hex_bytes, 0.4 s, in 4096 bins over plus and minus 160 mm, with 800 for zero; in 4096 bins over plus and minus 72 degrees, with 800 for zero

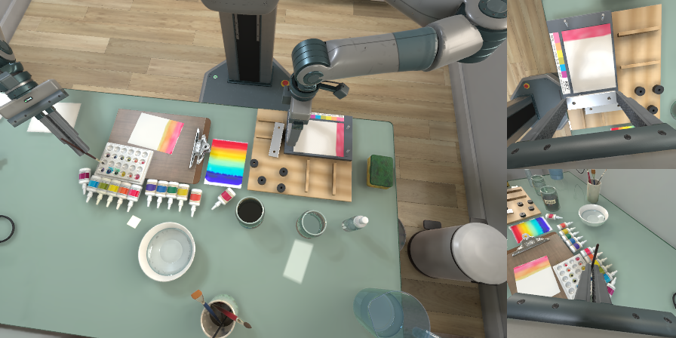R -457 629 267, 42 73 -53, -78 0 -62, 5. L 111 695 373, 0 100 0, -12 0 -99, 112. Base. Camera 770, -1 95 32, 100 1 0

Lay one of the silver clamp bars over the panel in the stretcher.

8047FB7FF800800800FFDD4D85A81E7FF7FB8022AC800800800
